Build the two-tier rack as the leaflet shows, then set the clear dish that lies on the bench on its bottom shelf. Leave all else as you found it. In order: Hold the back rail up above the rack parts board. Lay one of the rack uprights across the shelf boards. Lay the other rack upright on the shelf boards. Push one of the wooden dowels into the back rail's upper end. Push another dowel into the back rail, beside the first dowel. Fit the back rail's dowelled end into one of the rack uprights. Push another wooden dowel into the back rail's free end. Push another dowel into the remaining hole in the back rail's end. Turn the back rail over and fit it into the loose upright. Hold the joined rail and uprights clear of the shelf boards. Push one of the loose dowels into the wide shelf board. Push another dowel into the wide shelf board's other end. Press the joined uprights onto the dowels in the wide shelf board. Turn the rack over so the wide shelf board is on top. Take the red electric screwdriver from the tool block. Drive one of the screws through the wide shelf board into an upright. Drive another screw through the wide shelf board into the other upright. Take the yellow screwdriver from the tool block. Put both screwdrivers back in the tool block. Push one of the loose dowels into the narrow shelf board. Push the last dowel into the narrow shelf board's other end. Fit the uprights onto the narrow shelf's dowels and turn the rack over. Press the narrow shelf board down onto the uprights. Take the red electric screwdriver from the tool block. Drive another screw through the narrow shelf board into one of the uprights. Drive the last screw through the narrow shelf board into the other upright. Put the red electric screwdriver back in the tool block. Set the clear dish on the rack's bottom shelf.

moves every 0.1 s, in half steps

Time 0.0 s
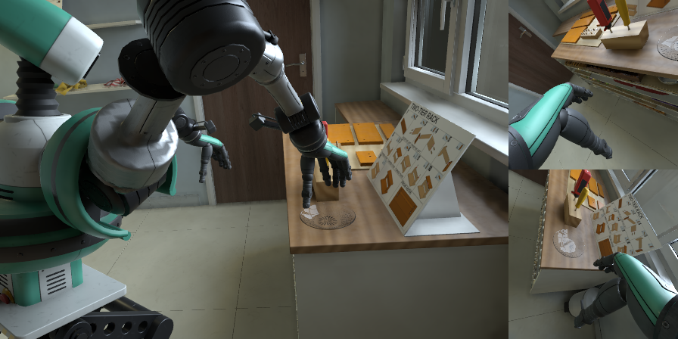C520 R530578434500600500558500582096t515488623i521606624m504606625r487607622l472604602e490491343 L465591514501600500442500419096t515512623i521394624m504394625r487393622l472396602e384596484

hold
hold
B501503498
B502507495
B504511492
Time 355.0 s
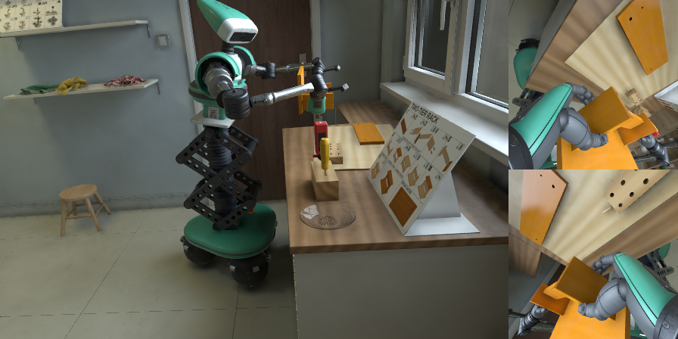C520 R567577666510500599494600501064t516507624i524586626m507586624r490543556l478541551e481557595 L577577733478500402507400498063t516492625i524414626m506414625r490457556l478458551e520558828

R470496504505512535500 L470498504505488535500i498524497
R470496504505510535500t505544489i498476496 L471496505506488533500
R470498504503510536500 L470496504508490535500
R471498505503512536500 L471496505508488535500
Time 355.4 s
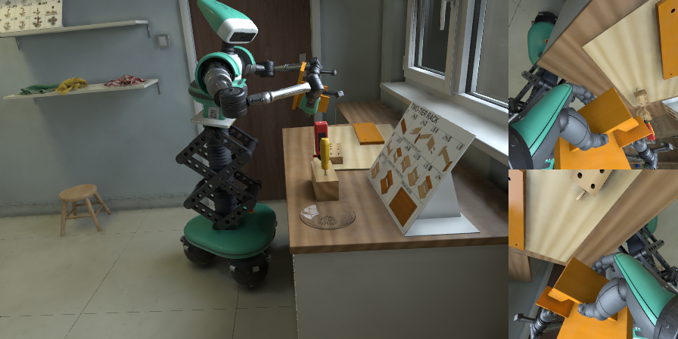C520 R561577667518501598469595505064t517507624i523586625m507586624r490543556l478541551e478556594 L572576734486502401531405494063t517492625i523414626m506414625r490457556l478458551e518555831

R471496505502512534500 L471496505508488535500
R471496505500510536500e491484495 L471496505509488534500t504455489
R473496504500510536500 L473496504511490532500
R473496504499510534500t503543490 L474496503511490532500
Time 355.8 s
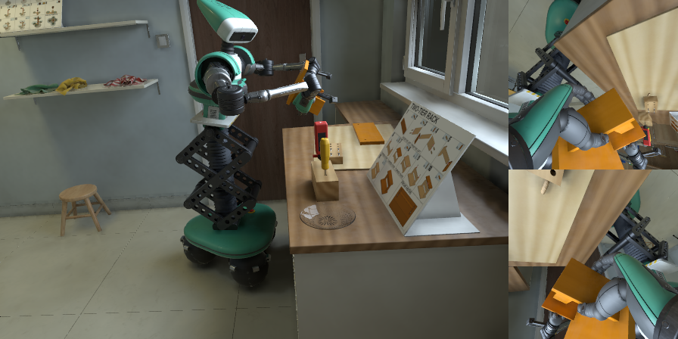C520 R555577668525506597446584508064t517508624i523586625m507586624r490543556l478541551e476553593 L566576735493507400553416490063t517492625i523414626m506414625r490457556l478458551e516554832

R474498503498510535500 L474498503512490534500
R477498503498510535500 L475498504512490534500
R477498503498510535500 L477498503511490532500
R477500503498510535500 L478500505514490533500
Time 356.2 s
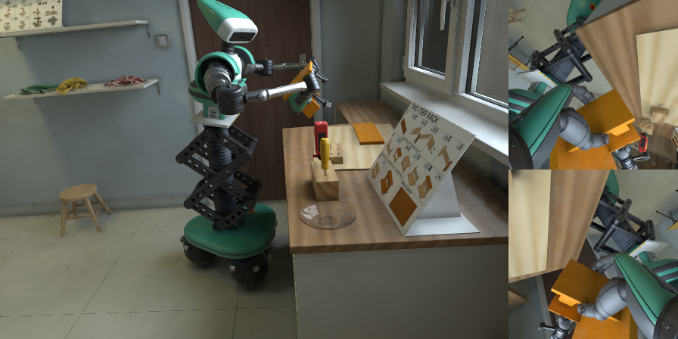C520 R551578669529515595427568511064t518507625i523586625m507586624r490543556l478541551e476552593 L561577735497515401573432488063t518492625i523414626m506414625r490457556l478458551e516553832

R477502503498508535500t501543490 L480502503514492533500t502455489
R480504503496506534500 L480504503514492533500
R484506503495506535500 L483506504515492532500
R484506503495508535500 L484506503515494532500
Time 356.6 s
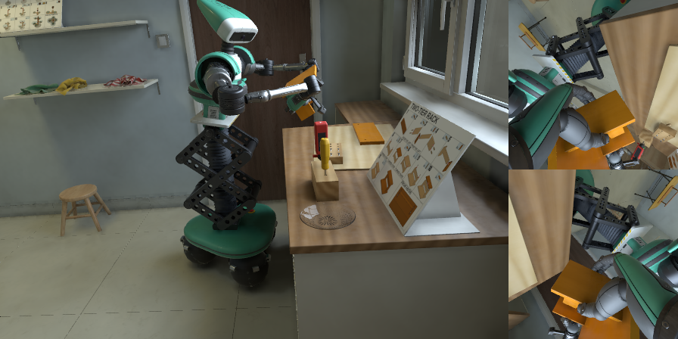C520 R547580669528525593413547513064t518507625i523586625m507586624r490543556l478541551e477553593 L558579736497525403587453485063t518492625i523414626m506414625r490457556l478458551e516553832

R486506501495506535500 L486506501515494532500t500455489
R487508500495506535500 L487508503515494532500
R488510502494504533500 L490510503515494532500
R491512502494504533500 L491512502517496530500
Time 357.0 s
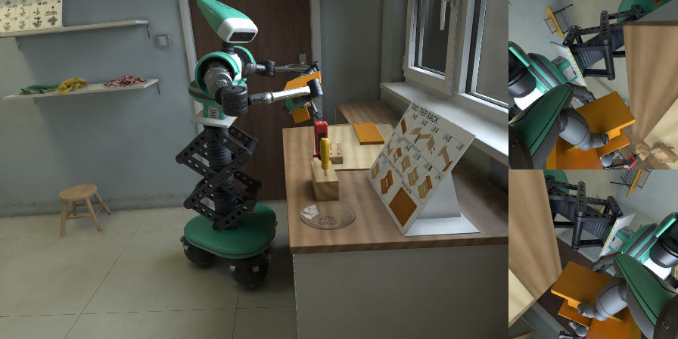C520 R544582670523535591404524515064t518507625i523586625m507586624r490543556l478541551e480554594 L555582737493535407596477484063t518492625i523414626m506414625r490457556l478458551e519555830

R493514501495504532500t499543490i499477497m499479496 L493514501515496529500
R494522499494502531500 L494522499514496527500
R496532501493502526500 L496532501514498524500
R498540501495502519500 L498540501511498517500t499455489i499523497m500524495
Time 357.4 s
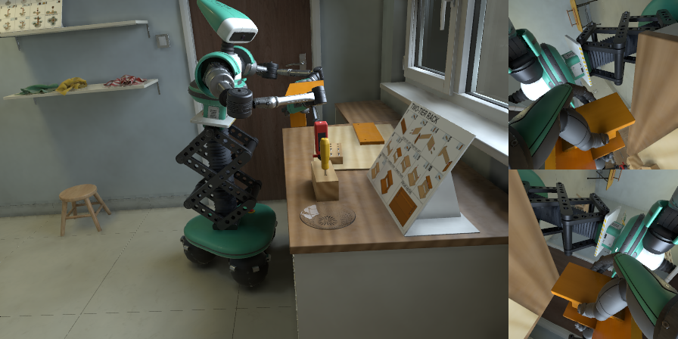C520 R543589670515543589401503515064t517507624i523586625m507586624r490543556l478541551e484557597 L554588737486543411599497483063t518492625i523414626m506414625r490457556l478458551e522558827

R500544500498502510500 L498546501506498508500
R499544498 L498544501
R497540500 L498538501
R497532500 L498532501t499452487i498524497m499525495
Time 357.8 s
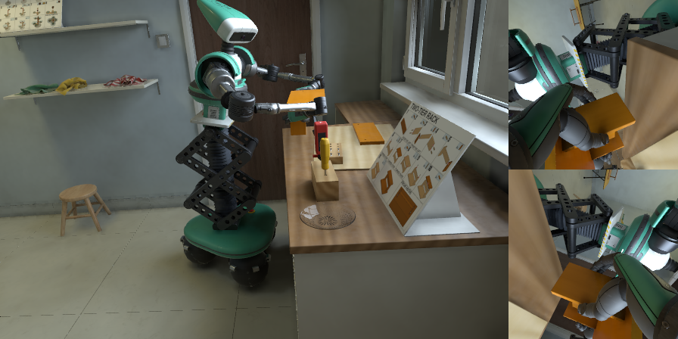C520 R543598670514543589401500516064t517507624i523585625m507586624r490543556l478541551e485561598 L554598737485544411599500484063t517492625i524414626m507414625r490457556l478458551e522561825

R499526498 L498526501t498453488m499524495
R499516498t499543490 L498516501
R499506498497502500500 Lt499455488i499523497m500524495
hold
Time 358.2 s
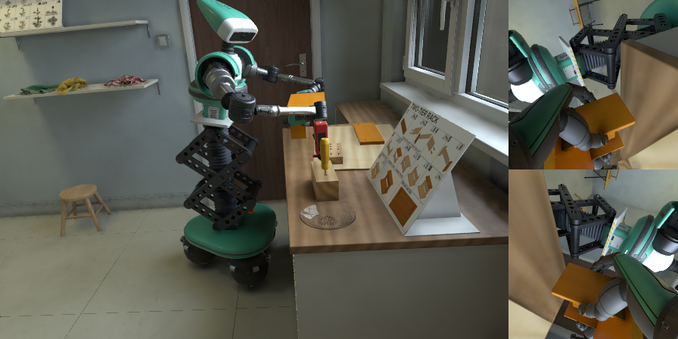C520 R544602670515543589401500516064t516507624i523585625m507586624r490543556l478541551e485562599 L554601737485544411599500484063t516492625i524414626m507414625r490457556l478458551e522562824

hold
R498496501497500500500 Lt499456489i498522497m499523495
R498500501 L500500503
R499516498 L498516501e505500496
R497532497 L497534500501500502500e505506493
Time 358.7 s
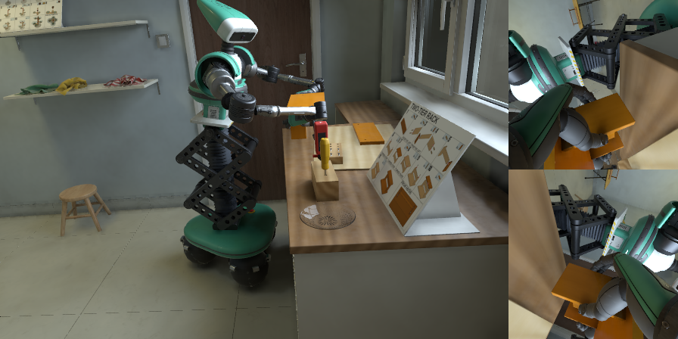C520 R543603670514544589401500516064t515507624i523585625m507586624r490543556l478541551e485563599 L554603737485544411599500484063t516492625i523414626m506414625r490457556l478458551e522562824

R497536497498500501500e507508505 L497536500t499457489e505510493
R499530498e508506504 L498530501
R499518498e505504503 L498518501
R497512500e503502503 L498512501
